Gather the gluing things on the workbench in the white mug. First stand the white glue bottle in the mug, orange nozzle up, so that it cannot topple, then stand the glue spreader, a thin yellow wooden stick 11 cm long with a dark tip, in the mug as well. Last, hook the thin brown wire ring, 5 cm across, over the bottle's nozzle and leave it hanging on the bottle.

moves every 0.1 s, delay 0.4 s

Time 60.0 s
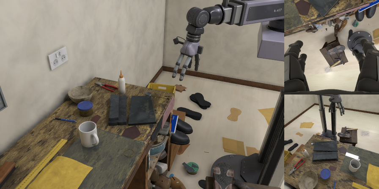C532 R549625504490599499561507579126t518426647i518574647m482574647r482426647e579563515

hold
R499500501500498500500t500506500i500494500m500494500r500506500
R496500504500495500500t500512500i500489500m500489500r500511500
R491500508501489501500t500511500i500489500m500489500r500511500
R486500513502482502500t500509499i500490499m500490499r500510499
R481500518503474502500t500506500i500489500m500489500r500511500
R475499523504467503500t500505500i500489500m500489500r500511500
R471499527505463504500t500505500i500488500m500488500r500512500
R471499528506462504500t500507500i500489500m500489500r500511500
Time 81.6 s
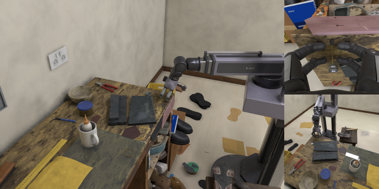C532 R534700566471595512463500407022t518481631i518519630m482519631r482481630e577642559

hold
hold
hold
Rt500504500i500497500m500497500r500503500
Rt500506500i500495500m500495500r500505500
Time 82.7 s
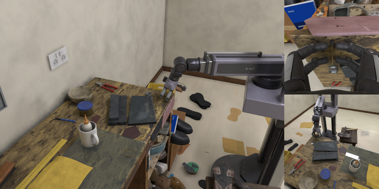C532 R534700566471595512463500407013t518486631i518515630m482515631r482485630e577642559

Rt500499499i500501500m500495500r500505500
Rt500501498i500496498m500498498r500502498
Rt500503497i500494496m500496496r500504496
Ri500494497r500503497
Rt500505498i500493497m500495498r500505498
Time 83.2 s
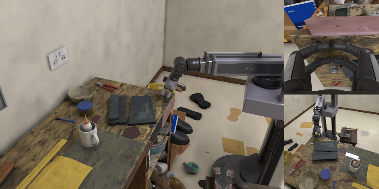C532 R534700566471595512463500407004t518490631i518510631m482508631r482492631e577642559

Ri500492496m500495497r500505497
Rt500506497i500491496m500494497r500506497
Ri500490495m500493496r500507496
R500495500e500495500
R500487500t500507496i500489493m500492495r500508495e500487500
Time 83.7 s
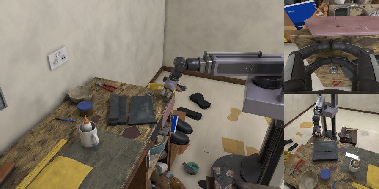C532 R534701566471595512463500407004t518490630i518510631m482506629r482494629e577642559

R500479500t500508495i500488493m500490495r500509495e501481500
R500475500t500507496i500490494m500493496r500507496e501478499
R500475500t500505497i500493496m500496498r500504498e501477499
R500480500e499480500
R500487500e499487500
hold
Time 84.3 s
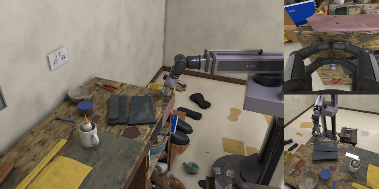C532 R534696566471595512463500407004t518490631i518509631m482506629r482494629e577637559

hold
hold
hold
R496500496498501500500
R492500491496502501500
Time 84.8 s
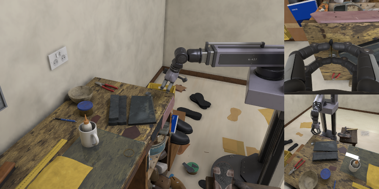C532 R534687566471595512463500407004t518490631i518509631m482506630r482494629e577629559

R485500484493504502500
R479500477489507503500
R470499467485510503500
R464497460481511503500
R461495456479512502500
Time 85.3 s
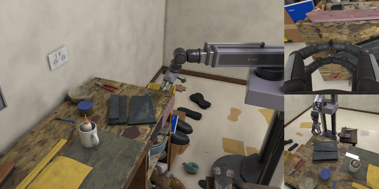C532 R532687564470595508461496408004t518490631i518509631m482506630r482494629e576629558

R462493457479513501500i500492495m500494497r500506497
R463491457478513500500t500506496i500490494m500493496r500507496
R462489457477513499500t500507496i500489493m500492495r500508495
R461487457477514498500t500508496i500488493m500491495r500509495
R461485458477514497500t500509495i500487492m500490494r500510494
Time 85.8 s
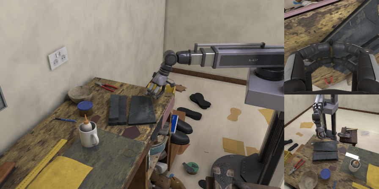C532 R514686543465592485445467424004t518490631i518509631m482506630r482494629e562629554

R463483460477513496500i500486491m500489493
R463481461476513495500t500509494
R461479460475514493500
R460478462475513492500
R461477464476513492500
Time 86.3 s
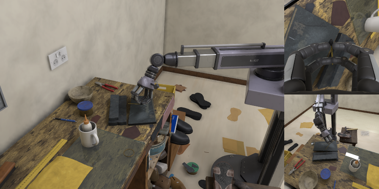C532 R493679519461582458427444460004t518490631i518509631m482506630r482494629e543629548

R460475464475513490500
R460473465474512489500
R459472468474512488500
R460471470474511487500
R459470472474511486500
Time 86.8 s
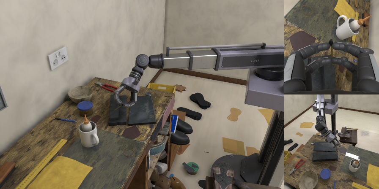C532 R471667498457563435415448506004t518490631i518509631m482506630r482494629e524629541

R465475477478509488500
R472479483482506490500
R482486489487504493500
R489491494492503496500
hold
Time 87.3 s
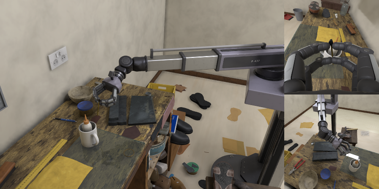C532 R449652481454538420411482543004t518490631i518509631m482506630r482494629e504629534

hold
hold
R500500500
hold
R500504500e499505500
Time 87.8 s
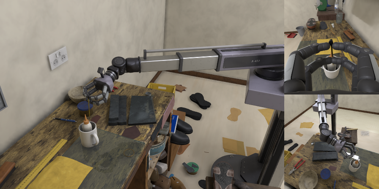C532 R442646477452529417413498550004t518490631i518509631m482506630r482494629e496629531

R500511500e500512501
R500518500e500518500
R500524500e499521500
R500528500e499522499
R500528500e499522499
R500526500e499522500
R500524500498500501500e499522500
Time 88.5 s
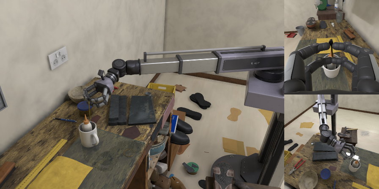C532 R442651477452529417413498550004t518490631i518509631m482506630r482494629e496633531

R500524500e499521500
R500524500e499522500
R500525500e499522500
R500524500e499522500
R500520500e500522501
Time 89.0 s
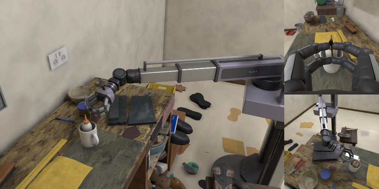C532 R442664477452530417413498549004t518490631i518509631m482506630r482494629e496645531

R500514500e500517501
hold
hold
Ri499487492m500490494
Rt500504497i500493496m500495497r500505497
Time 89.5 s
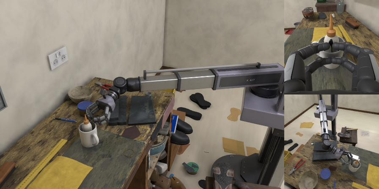C532 R442676477452529417413498549004t518490631i518509631m482506630r482494629e496658531

Rt500499500i500499500m500499500r500501500
Ri500501500m500501500r500499500
Rt500498500i500502500m500502500r500498500
Rt500497500i500504500m500504500r500496500
Rt500495500i500506500m500507500r500493500
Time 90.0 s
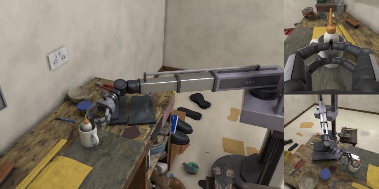C532 R442677477452528417413498550004t518490631i518509631m482506630r482494629e496660531

Rm500507501
Rt500499500i500503500
Rr500498501
Rt500500499m500501500
hold
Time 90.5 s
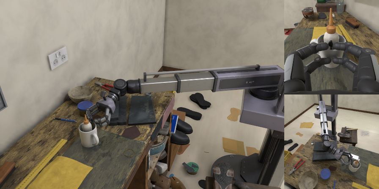C532 R442677477452529417413498550011t518486631i518512631m482510630r482489630e496660531

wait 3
R500496500e499496500
R500489500e499489500
R500482500e499482500
R500476500e500479501
R500472500e500478501
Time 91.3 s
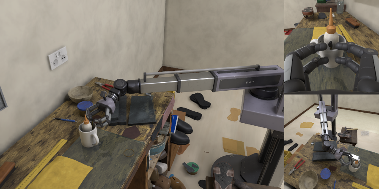C532 R442677477452529417413498550015t518484630i518515631m482515631r482485631e496660531

R500472500e500477501
R500474500e500478501
R500475500e500479501
R500474500e500478501
R500475500e500478500
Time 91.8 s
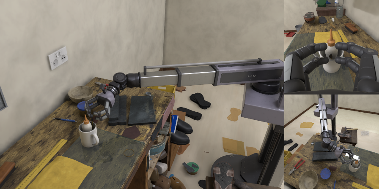C532 R442666477452527417413498550015t518484630i518515631m482515631r482485631e496650531

R500476500e500478500
R500476500e500478500
R500477500e499478500
R500481500e499478499
R500488500e499485499
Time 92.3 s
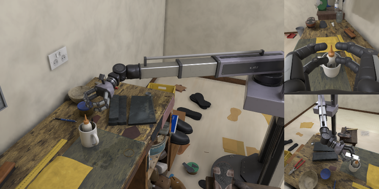C532 R442653477452527417413498550015t518484630i518515631m482515631r482485631e496638531

hold
hold
hold
hold
R502503497502499501500t500499500i500501500m500502500r500498500
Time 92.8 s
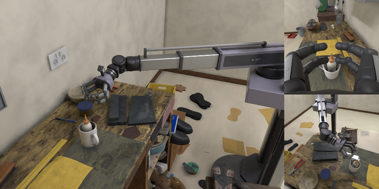C532 R442644477452529417413498550015t518484630i518515631m482515631r482485631e496627531

R506506493506497503500t500493500i500507500m500507500r500492500
R512512487511494507500t500488501i500512500m500513500r500487500
R518518482516490510500t500485501i500516501m500516501r500484501
R524525477522486513500t500489501
R529531473527483516500
R529532474528481517500
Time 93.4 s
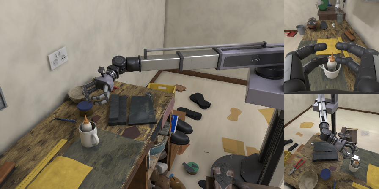C532 R443646475453531417412495548019t518482630i518517631m482517631r482483631e496627530

R529532477528480517500
R527530480528479516500
R525529483528478515500
R522527486527478515500
R522524487527477514500
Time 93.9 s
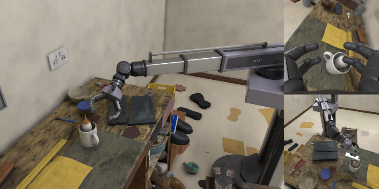C532 R456660463464554424410458513050t518467632i518533632m482533632r482467632e503627516

R520521489527476513500
R518519491527476513500
R515516493527476512500
R513513494527475511500
R510510495527475510500
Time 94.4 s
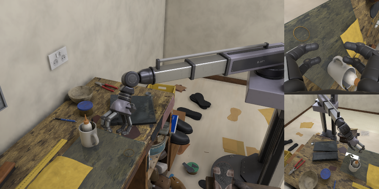C532 R470675454471579445433443452050t518466632i518533632m482533632r482467632e511627497

R509506496527476510500
R507503496524479508500
R504500497518485506500
R502499498512489504500
R501499498507494502500
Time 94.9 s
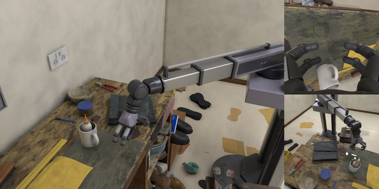C532 R477684452470593476478470407050t518466632i518533632m482533632r482467632e518627477

R500500500504498501500
hold
R500500500500500500500
hold
hold
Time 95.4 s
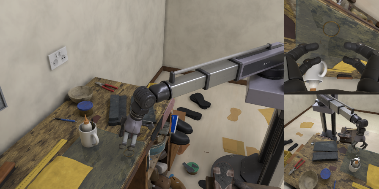C532 R480684451464593496507499400050t518467632i518533632m482533632r482467632e523627466

R500505500e500505500
R500514500e500513500
R500521500e499520500
R500524500e499522500
R500522500e500522500
R500516500e500516500
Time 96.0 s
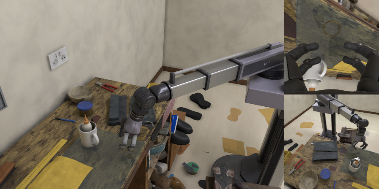C532 R479685451464593498507500400050t518467632i518533632m482533632r482467632e523627465

hold
hold
hold
hold
R500501500
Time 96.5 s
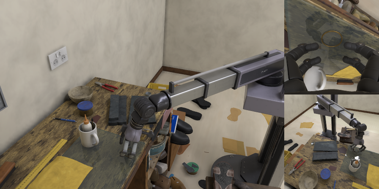C532 R479696451464593498507500400050t518467632i518533632m482533632r482467632e523638465

R500502500
R500503500
R500504500
R500505500
R500505500
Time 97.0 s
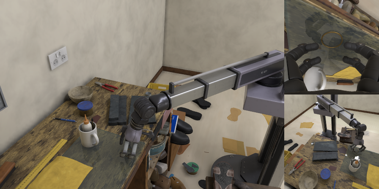C532 R479696451464593498507500400050t518467632i518533632m482533632r482467632e523639465

R500504500
R500500500
R500499500
Rt500500501
Ri500501501
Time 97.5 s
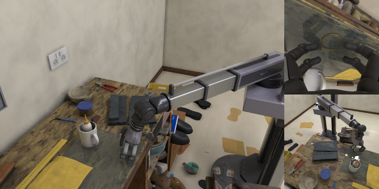C532 R479698451464593497507500400050t518467632i518533631m482533632r482467632e523641465

Ri500501501
Rt500502499i500498500m500498499r500502499
Rt500508498i500493499m500493499r500507499
Rt500512499i500488499m500488499r500512499
Rm500489500r500511500
Rt500501499i500499499m500495500r500505500
Rt500502497i500496498m500500499r500500499
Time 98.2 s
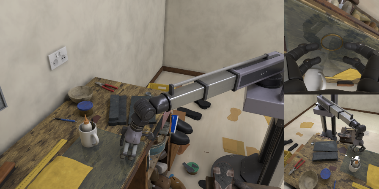C532 R480698451464593497507500400050t518467632i518533632m482533631r482467632e523641465

Rt500505497i500493497m500498498r500502498
Rt500507497i500490496m500494497r500506497
Rt500508497i500489496
hold
hold
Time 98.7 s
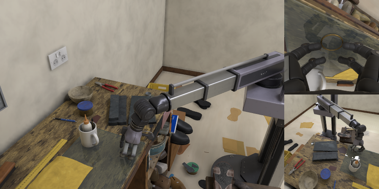C532 R479698451464593497507500400041t518472631i518529631m482522631r482478631e523641465

R500499500
R500495500e500495500
R500490500e500490500
R500484500e500484500
R500478500e501480500
